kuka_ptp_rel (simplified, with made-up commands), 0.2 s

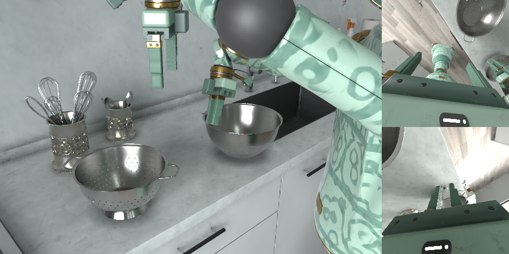R joints 44 62 -32 116 122 -105 41, 416 -263 205, 13 43 -90, -59 76 27, 20. L joints 124 11 -95 68 164 -128 105, 474 45 433, 0 0 -100, 0 -100 0, 110. Torso joints 443. Camera 304 729 633, 16 -90 -41, -99 -17 -1

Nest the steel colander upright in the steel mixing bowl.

R: PTP_REL {A1 4.91, A2 -6.96, A3 -4.69, A4 -1.21, A5 -3.02, A6 -4.23, A7 -0.80}
L: PTP_REL {A1 -0.04, A2 -0.02, A3 0.01, A4 -0.07, A5 -0.02, A6 -0.01, A7 -0.07}
